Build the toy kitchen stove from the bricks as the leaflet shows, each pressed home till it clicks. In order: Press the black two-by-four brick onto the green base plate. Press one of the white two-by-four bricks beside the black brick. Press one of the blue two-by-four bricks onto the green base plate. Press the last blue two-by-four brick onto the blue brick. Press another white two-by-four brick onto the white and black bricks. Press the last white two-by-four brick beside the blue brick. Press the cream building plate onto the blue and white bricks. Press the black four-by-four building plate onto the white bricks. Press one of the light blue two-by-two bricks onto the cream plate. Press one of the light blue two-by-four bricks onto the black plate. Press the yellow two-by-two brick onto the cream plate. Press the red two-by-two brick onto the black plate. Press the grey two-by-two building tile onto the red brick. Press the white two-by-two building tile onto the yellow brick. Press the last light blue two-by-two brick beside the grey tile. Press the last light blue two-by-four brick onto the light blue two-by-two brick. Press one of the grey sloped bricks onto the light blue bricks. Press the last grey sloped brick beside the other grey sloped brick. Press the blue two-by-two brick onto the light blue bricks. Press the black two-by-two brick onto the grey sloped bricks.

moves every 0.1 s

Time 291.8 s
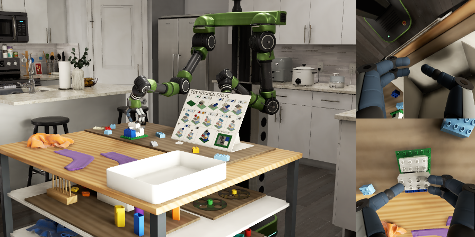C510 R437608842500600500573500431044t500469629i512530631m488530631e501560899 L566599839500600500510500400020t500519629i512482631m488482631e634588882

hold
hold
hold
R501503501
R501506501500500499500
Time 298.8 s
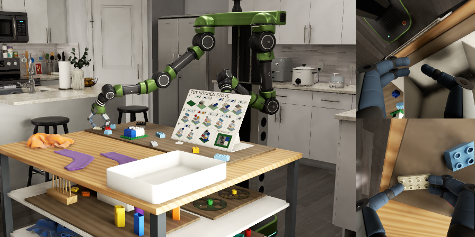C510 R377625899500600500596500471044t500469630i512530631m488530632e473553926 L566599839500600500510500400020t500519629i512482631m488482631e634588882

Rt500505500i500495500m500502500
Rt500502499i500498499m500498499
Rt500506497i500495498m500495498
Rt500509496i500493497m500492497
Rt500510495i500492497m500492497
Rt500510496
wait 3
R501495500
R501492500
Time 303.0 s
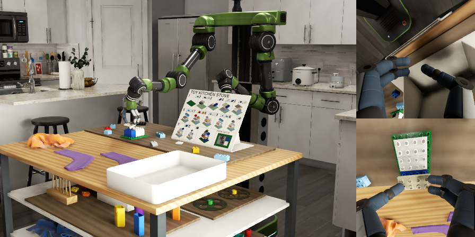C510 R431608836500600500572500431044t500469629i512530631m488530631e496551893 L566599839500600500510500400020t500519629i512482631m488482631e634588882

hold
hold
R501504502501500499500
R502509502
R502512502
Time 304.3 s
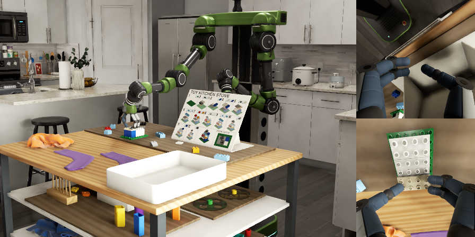C510 R432614836500600500572500431044t500469629i512530630m488530630e495549892 L566599839500600500510500400020t500519629i512482631m488482631e634588882

R503516504
R503516504500500499500
hold
hold
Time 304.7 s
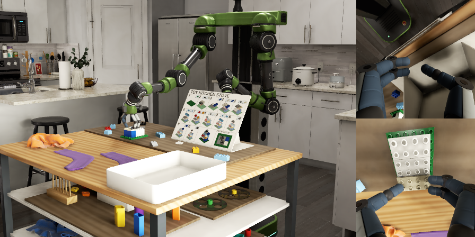C510 R432615836500600500572500431044t500469628i512530629m488530630e495549892 L566599839500600500510500400020t500519629i512482631m488482631e633588882

R502509503t500508498i500494499m500494499
R501504502t500503500i500498500m500498500
R501500502t500499501i500501500m500501500
R500497501t500498503i500502502m500502502
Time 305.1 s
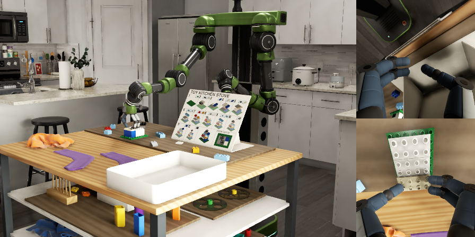C510 R432615836501600500572500431044t500469628i512530630m488530630e495549892 L566599839500600500510500400020t500519629i512482631m488482631e633588882

R500494501t500497504i500503503m500503503
R501490501
R501483501
R501477502500499501500t500501498i500499499m500499499
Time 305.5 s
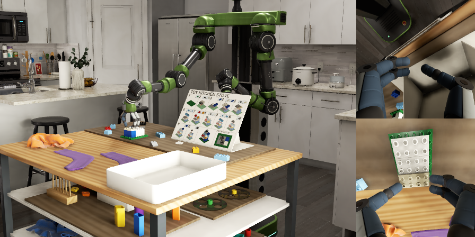C510 R431611836501600500572499431050t500466632i512533632m488533632e496550893 L566599839500600500510500400020t500519629i512482631m488482631e634588882

R498475504500495507500t500500498i500499499m500499499
R496478508501489514500t500500499
R494483514501485521500
R493488521502482525500i500501500m500501500
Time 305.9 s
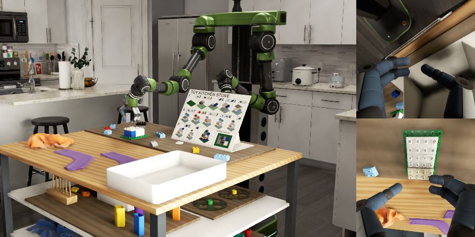C510 R429604839484599500579513440049t500466630i512532631m488532632e501558897 L566599839500600500510500400020t500519629i512482631m488482631e634588882

R494492528503481528500
R494494534504480529500
R495496538504480530500
R495497541504480529500
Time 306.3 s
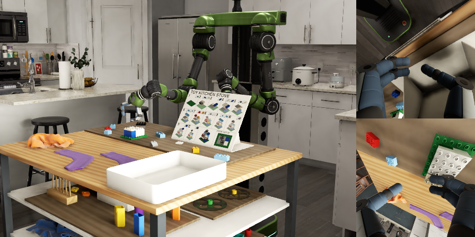C510 R426602850453588497582542460050t500466630i512533631m488533631e513574912 L566599839500600500510500400020t500519629i512482631m488482631e634588882

R496500542505479528500
R497502543505478527500
R499505542505476526500
R501506542505474524500
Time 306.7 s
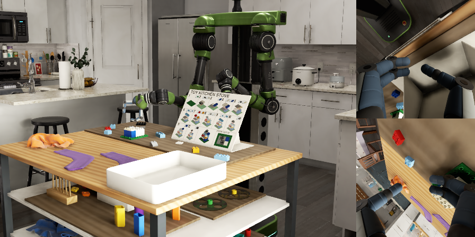C510 R425602864430570486572568484050t500466630i512533631m488533631e527586934 L566599839500600500510500400020t500519629i512482631m488482631e634588882

R503506541505472522500
R505505540505471519500
R507504538506472516500
R507504535506475512500
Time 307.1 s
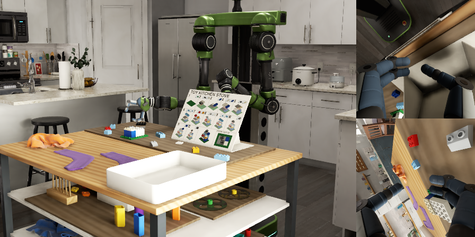C510 R426603877424556466556582511050t500466630i512533631m488533631e541589954 L566599839500600500510500400020t500519629i512482631m488482631e633588882

R507504529507480507500
R506505524506484504500
R505503522507486503500
R504502524507486503500
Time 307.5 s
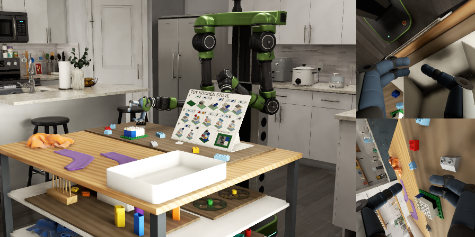C510 R428605885429555456548583528050t500466630i512533631m488533631e549589959 L566599839500600500510500400020t500519629i512482631m488482631e633588882

R505502528509484502500
R506503532511482501500
R509510539516479497500
R510515544520478493500
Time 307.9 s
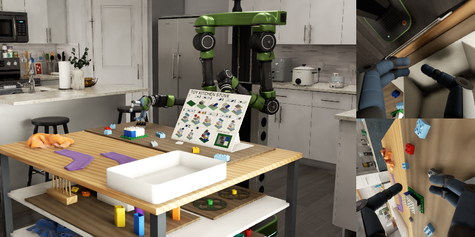C510 R430607896439562450539578550050t500466630i512533631m488533631e553588958 L566599839500600500510500400020t500519629i512482631m488482631e633588882

R511517546523477489500
R511515544524478487500
R511511542525478487500
R510507541525478487500
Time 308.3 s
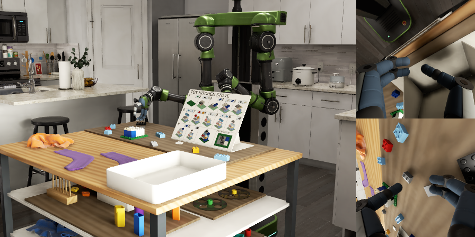C510 R434612911462582458532555578050t500466630i512533631m488533631e548589955 L566599839500600500510500400020t500519629i512482631m488482631e633588882

R508503540525479487500
R507501539526479486500
R507500538526480486500
R507500537526481486500
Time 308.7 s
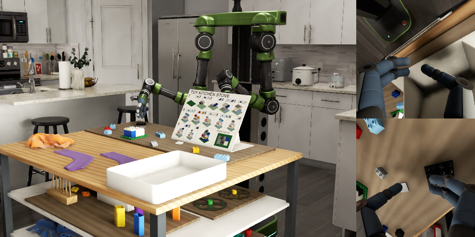C510 R438614925484596478517524595050t500466630i512533631m488533631e534589954 L566599839500600500510500400020t500519629i512482631m488482631e633588882

R506500532523483487500
R505500526519486489500
R504500517513490492500
R503500510508494495500
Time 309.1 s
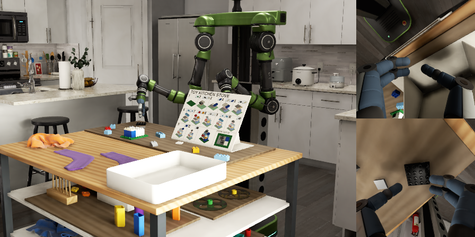C510 R439614935498600498504503600050t500466630i512533631m488533631e523587954 L565599839500600500510500400020t500519629i512482631m488482631e633588882

R503499504504497497500
R502499501
R501499500
hold
hold
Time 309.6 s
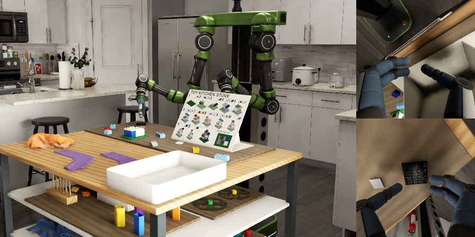C510 R440614935500600500502500600050t500466630i512533631m488533631e521587954 L566599839500600500510500400020t500519629i512482631m488482631e633588882

hold
hold
R502500499
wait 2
R501499500
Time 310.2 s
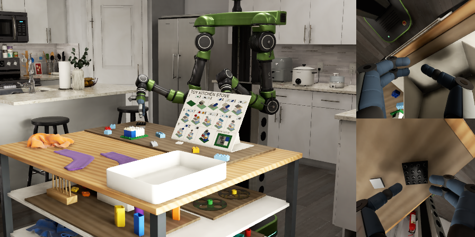C510 R440614935500600500502500600050t500466630i512533631m488533631e522587954 L566599839500600500510500400020t500519629i512482631m488482631e633588882

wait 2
R500508502
R500517503
R500523503
R501522502
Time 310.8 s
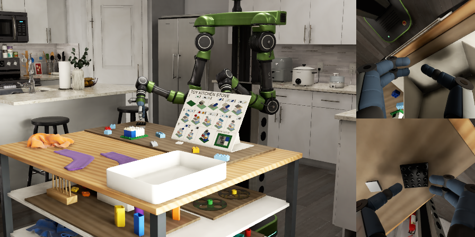C510 R440619935500600500502500600050t500466630i512533631m488533631e523587954 L566599839500600500510500400020t500519629i512482631m488482631e633588882

R501518500
R502513500
R501508500500499501500
R501504500
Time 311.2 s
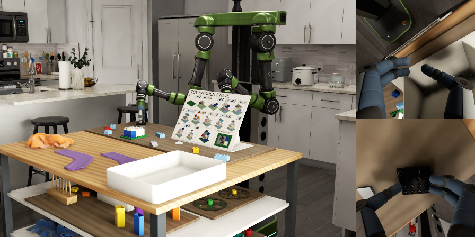C510 R439624936500600500502500600050t500466630i512533631m488533631e524587954 L566599839500600500510500400020t500519629i512482631m488482631e633588882

hold
hold
hold
Rt500505499i500494499m500494499
hold
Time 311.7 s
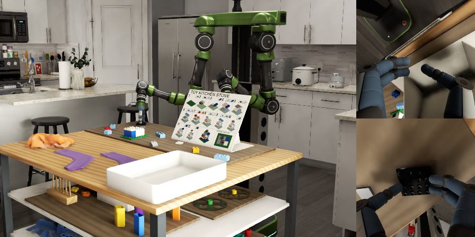C510 R439625935500600500501500600046t500468630i512531631m488531631e524587954 L566599839500600500510500400020t500519629i512482631m488482631e633588882

Ri500495499m500495499
Rt500501500i500499500m500499500
Rt500504498i500497499m500497499
Rt500508497i500495498m500495498
Rt500510495i500493497m500493497
Rt500510496
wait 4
R501496500
R501493500
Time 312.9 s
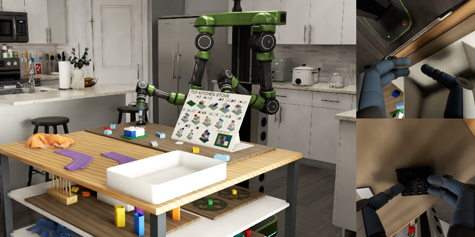C510 R439625935500600500501500600044t500469629i512530631m488530631e524587954 L566599839500600500510500400020t500519629i512482631m488482631e633588882

R501489500
R502486501
R502479501
R501474498
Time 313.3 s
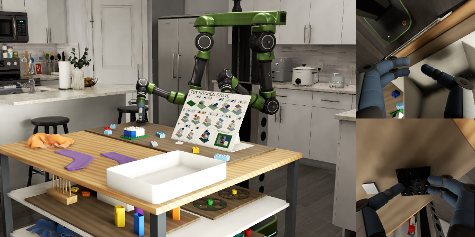C510 R440619936500600500501500600044t500469629i512530631m488530631e523587954 L566599839500600500510500400020t500519629i512482631m488482631e633588882

R501475483500499502500
R501480465499497503500
R501486448499494504500
R501490437499491504500
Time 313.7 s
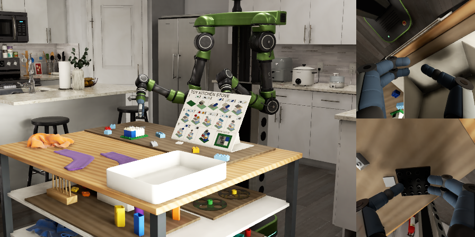C510 R439613923496600499497501600044t500469629i512530631m488530631e522587952 L566599839500600500510500400020t500519629i512482631m488482631e633588882

R501491432500487502500
R502490430500483499500
R502487430500480497500
R502486431500478497500
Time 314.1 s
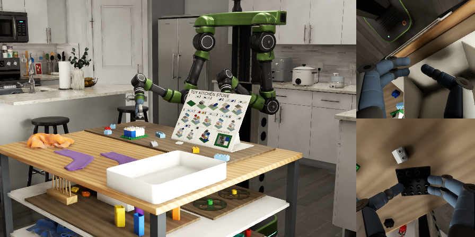C510 R439610899497600499477500597044t500469629i512530631m488530631e514585945 L566599839500600500510500400020t500519629i512482631m488482631e633588882

R502486431500479498500
R503487431499479499500
R503489430499480500500
R503492430499480500500
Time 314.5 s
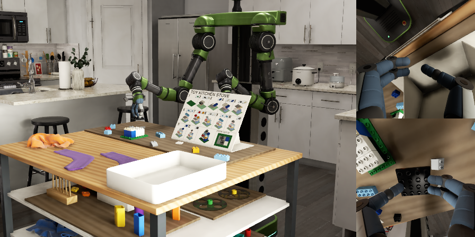C510 R439606875499600499453500589044t500469629i512530631m488530631e504579934 L566599839500600500510500400020t500519629i512482631m488482631e634588882

R502496430500479500500
R502500432500479499500
R501504440500481499500
R501506451500484500500
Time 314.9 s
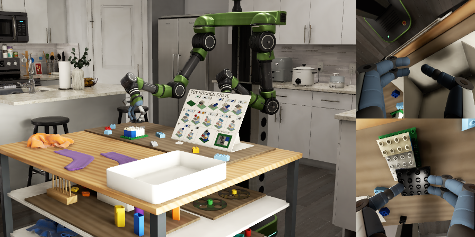C510 R439606852500600500434500575044t500469629i512530631m488530631e495569919 L566599839500600500510500400020t500519629i512482631m488482631e634588882

R501506467500489500500
R501504480
R501502491500497500500
hold
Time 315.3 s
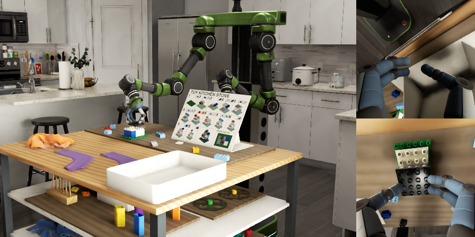C510 R439608845500600500428500569044t500469629i512530631m488530631e492563913 L566599839500600500510500400020t500519629i512482631m488482631e634588882

hold
hold
R501504503498500501500
R502509504
R501511504
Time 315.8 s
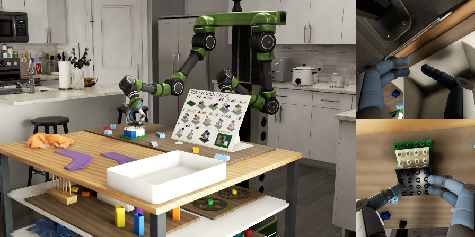C510 R439610845500600499428500569044t500469629i512530631m488530631e493564913 L566599839500600500510500400020t500519629i512482631m488482631e634588882

R500510502499500500500
hold
R500504500
R500502499
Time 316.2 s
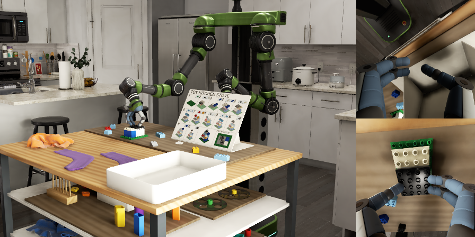C510 R439612846500600498428501569044t500469629i512530631m488530631e493565914 L566599839500600500510500400020t500519629i512482631m488482631e634588882

R500503500
R501506501
R502511502
R503516503
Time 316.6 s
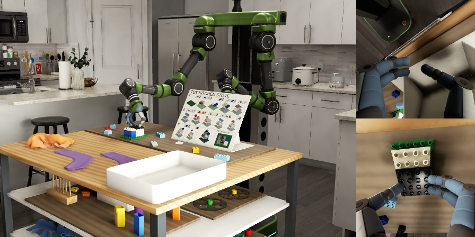C510 R439613845499600498428501569044t500469629i512530630m488530630e493565914 L566599839500600500510500400020t500519629i512482631m488482631e634588882

R504521504
R504524504
R504526505
R504524505
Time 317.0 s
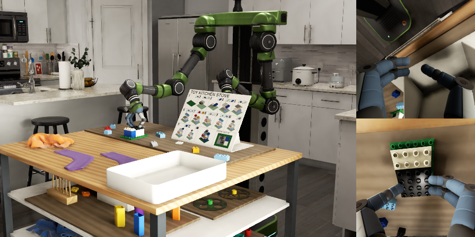C510 R439615845499600497428501569044t500470627i512531629m488531628e493565914 L566599839500600500510500400020t500519629i512482631m488482631e633588882

R504523505
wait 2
R503514504t500505499i500496500m500496500
R502505502t500500501i500499500m500499500
R501500501t500499503i500501503m500501503
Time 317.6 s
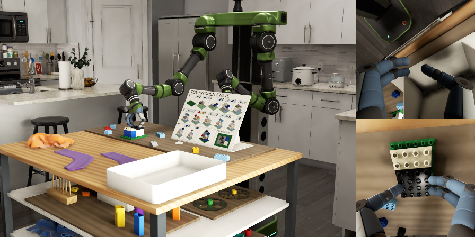C510 R439615845499600497428501569045t500469627i512531628m488531628e493565914 L566599839500600500510500400020t500519629i512482631m488482631e633588882

R500495501t500498504i500502504m500502504
R500492501
R501489501
R501483500t500499501
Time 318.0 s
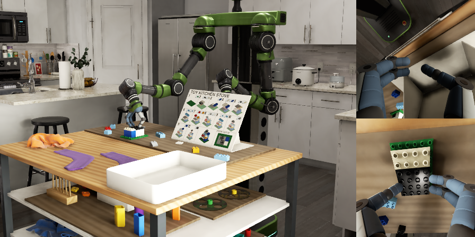C510 R439613846500600498428501569048t500467630i512533632m488533632e493565914 L566599839500600500510500400020t500519629i512482631m488482631e633588882

R500477502500501500500t500503499i500496499m500496499
R492477513500505500500t500511499i500488499m500488499
R483482526500509500500
R473491540500514500500t500511499i500489499m500489499
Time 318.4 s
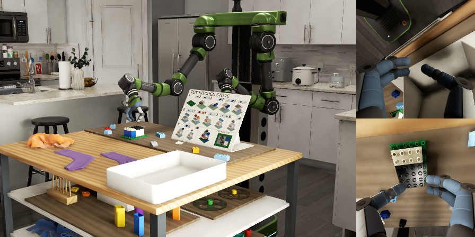C510 R436606849500600498431501572033t500475630i512525631m488525631e492565915 L566599839500600500510500400020t500519629i512482631m488482631e634588882

R467498548500517500500t500503499i500498499m500498499
R464503552501519499500t500503500i500497500m500497500
R463505553501519500500t500502499i500498499m500498499
R463505553501519500500t500505498i500495499m500496499
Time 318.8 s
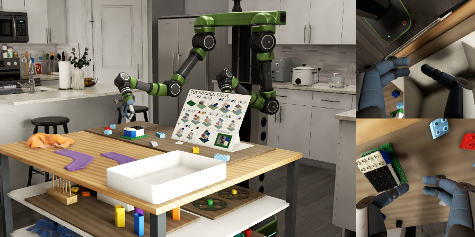C510 R424606866500600499448501585023t500480629i512520631m488520630e489567924 L566599839500600500510500400020t500519629i512482631m488482631e634588882

R464506553501519500500t500501500i500499500m500499500
R464506553501519500500t500503499i500497499m500498499
R464507552501519500500t500499502i500500501m500500501
R464506552500519500500
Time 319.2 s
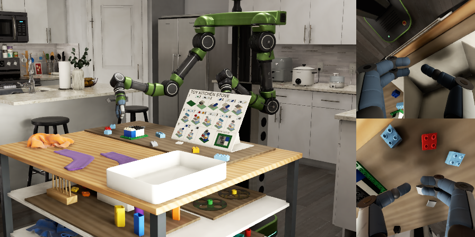C510 R412609884500600500468501595018t500483628i512517630m488518630e485567932 L566599839500600500510500400020t500519629i512482631m488482631e634588882

R464506551500518501500t500498501
R469505546500516501500
R475504538501514501500
R483502526501510500500
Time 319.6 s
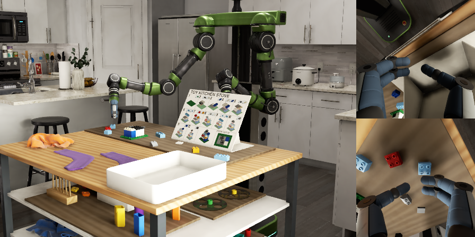C510 R401611900500600499488501599020t500481629i512518631m488518631e482566939 L565599839500600500510500400020t500519629i512482631m488482631e634588882

R490501515501506500500
R496500507
hold
hold
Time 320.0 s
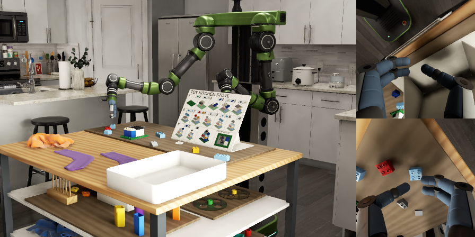C510 R398611904500600500493500600020t500481629i512518631m488518631e480565941 L565599839500600500510500400020t500519629i512482631m488482631e634588882

hold
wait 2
R502507501
R503516501500500501500
R503523502
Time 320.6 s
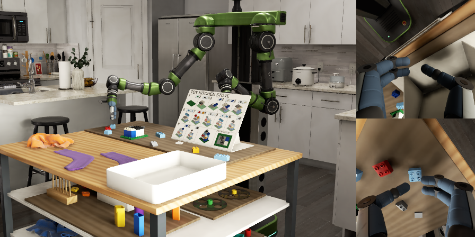C510 R398615905500600500493500600020t500481629i512518631m488518631e481566941 L565599839500600500510500400020t500519629i512482631m488482631e634588882

R502523501
R501518500
R501512500
R501507500
